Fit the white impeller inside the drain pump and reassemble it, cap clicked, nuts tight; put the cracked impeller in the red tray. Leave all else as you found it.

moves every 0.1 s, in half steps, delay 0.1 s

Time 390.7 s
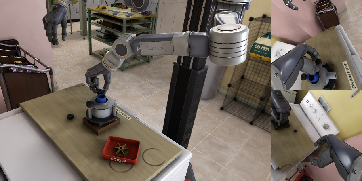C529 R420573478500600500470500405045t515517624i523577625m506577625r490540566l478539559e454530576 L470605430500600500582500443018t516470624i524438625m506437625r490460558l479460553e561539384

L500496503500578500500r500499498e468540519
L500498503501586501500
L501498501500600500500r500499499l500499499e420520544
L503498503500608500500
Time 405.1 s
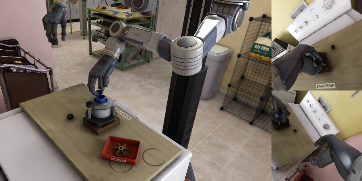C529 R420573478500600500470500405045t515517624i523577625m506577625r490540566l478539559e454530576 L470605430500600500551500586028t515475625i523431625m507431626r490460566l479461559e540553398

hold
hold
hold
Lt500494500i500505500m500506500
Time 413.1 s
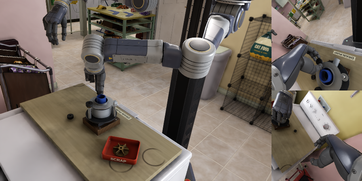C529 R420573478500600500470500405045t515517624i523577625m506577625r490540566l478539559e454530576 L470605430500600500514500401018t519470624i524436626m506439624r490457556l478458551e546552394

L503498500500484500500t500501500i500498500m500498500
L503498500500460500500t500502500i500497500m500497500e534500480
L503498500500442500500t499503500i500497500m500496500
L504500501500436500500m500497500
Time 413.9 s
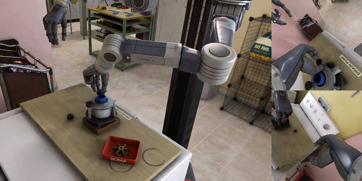C529 R420573478500600500470500405045t515517624i523577625m506577625r490540566l478539559e454530576 L470605430500600500561501421028t517474625i524431626m506433625r490460560l478460554e558553388

Lm500499500r500500502l500499504
L504500501500502500500t499492500i500506500m500507500r500500505l501501505
L504500501500504500500t499489500m500510500
L504498501500504500500t499499500i500507500m500505500e494494500
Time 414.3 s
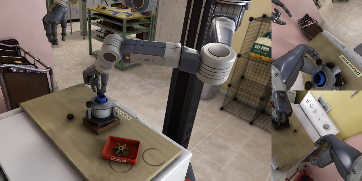C529 R420573478500600500470500405045t515517624i523577625m506577625r490540566l478539559e454530576 L470605429500600500560500420019t515471625i524436626m506438626r490460565l479461559e558553388

L503498503500504500500t500498499i500503499
L504500501500506500500t502481494i499509497m500507497r500500499l500500499
Lt504466486i498515494m499514493r500500497l500500497
L504498501500516500500t504465486i497516494m499514493l501500497
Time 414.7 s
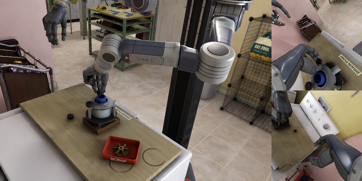C529 R420573478500600500470500405045t515517624i523577625m506577625r490540566l478539559e454530576 L470606430500600500557500418016t515470624i525438626m506440625r490460565l479461558e558553388

L504498504500538500500t504463483i496518493m499515492r500500497
L504498504500556500500t504466485m500514493r500500497l501499498
L503498503500562500500t503463482i497521492m501515492l500500498e445488527
L504498504501550501500t502460479i497524490m501516491r500500497l500500498
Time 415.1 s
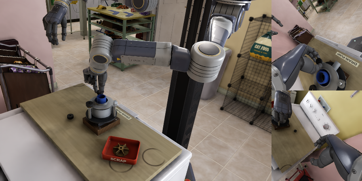C529 R420573478500600500470500405045t515517624i523577625m506577625r490540566l478539559e454530576 L470606429500600500525500403015t520468624i523436626m505442624r490460561l479460555e549552392

L506498506501526501500t499458478l500500498
Li497525489r500499497l500499498
L508496503500502500500t495458477l500499498
hold
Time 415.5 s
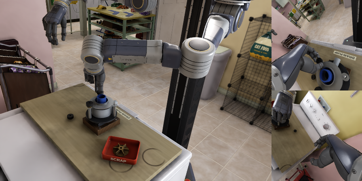C529 R420573478500600500470500405045t515517624i523577625m506577625r490540566l478539559e454530576 L470606430499600501514501401014t523468624i525437626m506443624r490459558l479460553e546552393

Lt494459478i495524490r499499498l500499498
L504498501500500500500
hold
Lt494459478i497524490r500498499
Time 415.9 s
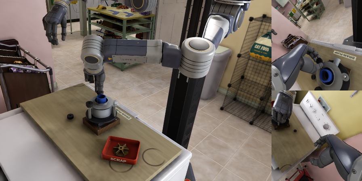C529 R420573478500600500470500405045t515517624i523577625m506577625r490540566l478539559e454530576 L470606429499600500514500401014t522468624i523436626m506442624r490458556l478459551e546552394

hold
L504498501500500500500t493459478i496523490r500499500
hold
hold
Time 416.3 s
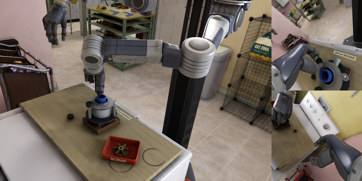C529 R420573478500600500470500405045t515517624i523577625m506577625r490540566l478539559e454530576 L470606429500600500515500401014t520468624i527437625m506442625r490457556l478459551e546552394

hold
L503498500500500500500
Lt494459478i494522491
hold
hold
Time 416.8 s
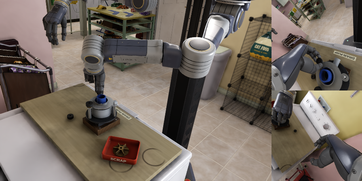C529 R420573478500600500470500405045t515517624i523577625m506577625r490540566l478539559e454530576 L470606429500600500515500401014t519468624i527437626m506441625r490457556l478459551e546552394

R508512486500496500500 Lt495464483i494519493m499514493
R515530467500490500500 Lt497484495i497508498m500506498
R524548450500486500500 Lt506502500i501500500m500499500
R529560436501482501500e467530451 L506496500t507503500i501499499m500497500
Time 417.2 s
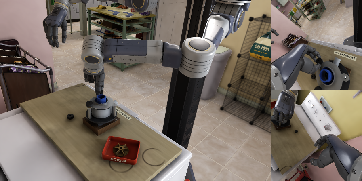C529 R422578473501600500475500403045t515517624i523577625m506577625r490540566l478539559e450534572 L469606429500600500515501401014t513468624i526436626m506442625r490457556l478459551e546552394

R532566428501478501500e464530439 L508480503500504500500t505503500i501497499m500496500
R534568426499476501500e469534438 L514464500t503503500i500496500m500495500
R535570428499478501500 L528456480500496500500t500506500i499494500m500492500r500502504l500500502
R534570426499478501500 L545456457500488500500t497505500i497497500r500501504l500501503
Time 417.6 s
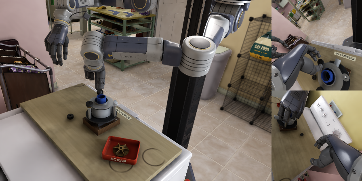C529 R428593458500600500492500400045t515517624i523577625m506577625r490540566l478539559e443542558 L471601429500600500514501401023t519472624i528432625m506436625r490457556l478459551e549549391

R532568425500478500500 L562460440500482500500t497503500r500502507l501502506e572488462
R534570426500478500500 L570464429500480500500t498500500l500501503e583486461
R534570426499478501500 L575466425500478500500i499501500r500501505l500500502e589486467
R532570428499478501500 L576468426500478500500t499499500r500500502l500500502
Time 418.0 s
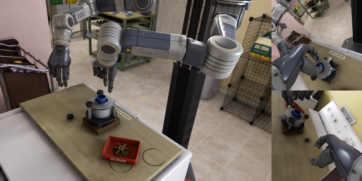C529 R435609441501600501509501400045t515517624i523577625m506577625r490540566l478539559e440551541 L484592415499600500528500404031t516476624i525430625m506431625r490460563l478460556e567547383

R529566431499480501500 L575468428500480500500r500500502
R528560438499480501500 L572470428500480497500e578490490
R521544453499484501500 L573470426500480497500l501500502e576486494
R515530470499490499500 L573470426500480500500e572488498
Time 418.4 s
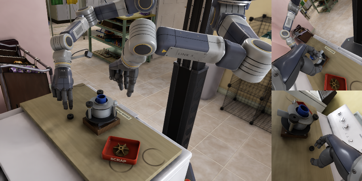C529 R441624426500600500525500403045t515517624i523577625m506577625r490540566l478539559e442560525 L500585398500600500543500410030t515476624i524431625m506431625r490460566l478460558e586545380

R508514486 L575472428500480500500e568490503
L573472429500480500500e562486505
L573472429499478499500e555484507
L572472428499478499500e548486508
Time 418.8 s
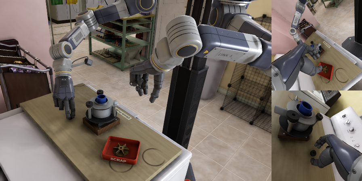C529 R442627423501600500528500404045t515517624i523577625m506577625r490540566l478539559e443561523 L517579382499600500557501418030t515476624i524431625m506431625r490460566l479460559e602542382

L569474430500480500500e540488508
L565476435500482500500e534486508
L549482450500486500500e518490504
L534488469499492499500e511490503
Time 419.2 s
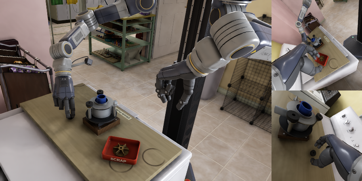C529 R442627423501600500527500404045t515517624i523577625m506577625r490540566l478539559e443561523 L532574366499600500569501427030t515476624i524431625m506431625r490460566l479460559e611540384

L517494486499496499500
hold
L499498504
hold
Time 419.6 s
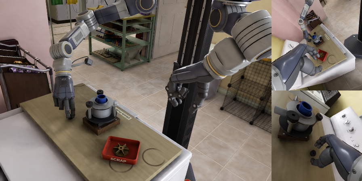C529 R442627423501600500527500404045t515517624i523577625m506577625r490540566l478539559e443561523 L535573363499600500570500429030t515476624i524431625m506431625r490460566l479460559e612539384

hold
hold
hold
R500498503 L500498506
hold
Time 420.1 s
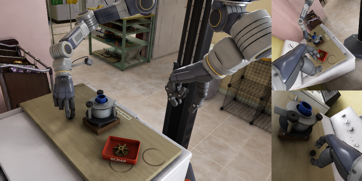C529 R442627423501600500527500404045t515517624i523577625m506577625r490540566l478539559e443561523 L535573363499600500570500429030t515476624i524431625m506431625r490460566l479460559e612539384

L500498503
hold
hold
R500510500t500508500i500492500m500492500
R501520499t500512500i500489500m500489500e504504487
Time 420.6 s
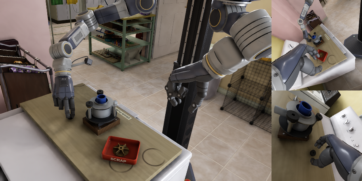C529 R442627423501600500527500404042t515518624i523575625m506575625r490540566l478539559e443562523 L534573363499600500570500429030t515476624i524431625m506431625r490460566l479460559e612539384

R501522499t500511500i500489500m500489500
R500520500t500510500i500489500m500490500
Rt500501500i500499500m500499500
R503502503t500505498i500498499m500498499r500500498l501501498
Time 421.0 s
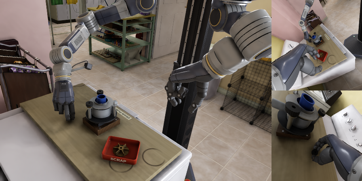C529 R442631422501600500527500404020t515529625i524563626m506564625r490540566l478539559e444563521 L534573363499600500570500429030t515476624i524431625m506431625r490460566l479460559e612539384

Rt501510496i499497498m500497498r500500497
Rr500500497l501501497
Rt501509498i499495499m500495499r500500497
Rt501508499r500500497l500500498
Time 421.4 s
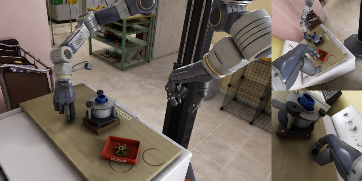C529 R442632422501600500527500404018t515531623i523564625m506564625r490540563l479540556e444563522 L534573363499600500570500429030t515476624i524431625m506431625r490460566l479460559e612539384

Rr500500497l500500498
Rr500500497l500500498
R500498503
R500482503500494500500m500496498r500501497l500501498
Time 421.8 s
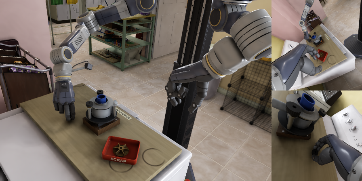C529 R442631422501600500527500404018t515530624i523563625m506563625r490540559l479540554e444563522 L535573363499600500570500429030t515476624i524431625m506431625r490460566l479460559e612539384

R501462501500488500500
R508442500500478500500
R517430500500470500500i500496499r499501499l500501498
R524424498500468500500e490466479
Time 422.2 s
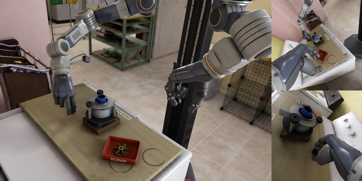C529 R444620422500600500542500409018t515530624i523563625m506563625r490541557l478541552e442559520 L534573363499600500570500429030t515476624i524431625m506431625r490460566l479460559e612539384

R530426496500468500500e490460476
R540434494500466500500t501510497i499495499m500495499r500501499
R548440494500466500500
R557448491500466500500
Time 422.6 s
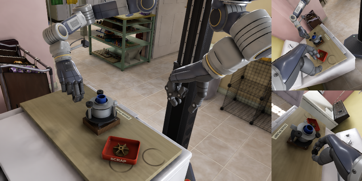C529 R452605420500600500564500423018t515531624i524563625m506563625r490542556l478542551e441552515 L534573363499600500570500429030t515476624i524431625m506431625r490460566l479460559e612539384

R562454491500466500500
R569462490500466500500e507482456
R571472488500468500500e510484453
R573482488501468499500e514490452
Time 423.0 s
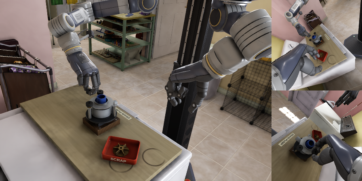C529 R467597417500600500582500442018t515531624i524563625m506563625r490543556l478542551e442548507 L535573363499600500570500429030t515476624i524431625m506431625r490460566l479460559e612539384

R573490488501466499500e518496450
R573504488499466499500e521502450
R568514491499468499500
R548522494500476500500
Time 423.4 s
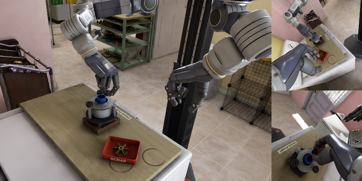C529 R483597414500600500594500465018t515531624i524563625m506563625r490543556l478542551e446548496 L535573363499600500570500429030t515476624i524431625m506431625r490460566l479460559e612539384

R527524498500484500500
R510516504500492500500
R501506504
hold
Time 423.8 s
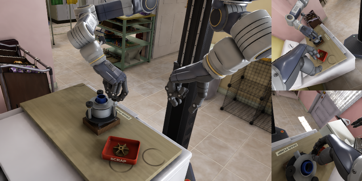C529 R486601414500600500596500472018t515531624i524563625m506563625r490543556l478542551e448550493 L535573363499600500570500429030t515476624i524431625m506431625r490460566l479460559e612539384

hold
hold
R500502503500508500500
R501504501500516500500i499494498m500494497
R500506503500524500500
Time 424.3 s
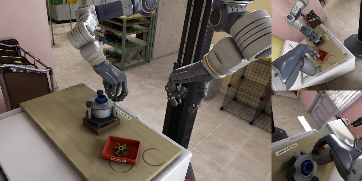C529 R486602414500600501595500468018t515531624i524563625m506563625r490543556l478542551e448550494 L535573363499600500570500429030t515476624i524431625m506431625r490460566l479460559e612539384

R500506503499528499500
R499506504499532499500e487500527
R501506504500536500500
R501506504499536501500
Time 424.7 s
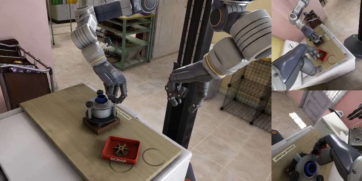C529 R486603414501600500585500447018t515530624i524563625m506563625r490543556l478542551e445551500 L534573363499600500570500429030t515476624i524431625m506431625r490460566l479460559e612539384

R500506503499536501500
R500504503500536500500
R500502503499534499500e492488514
R500498503499520499500
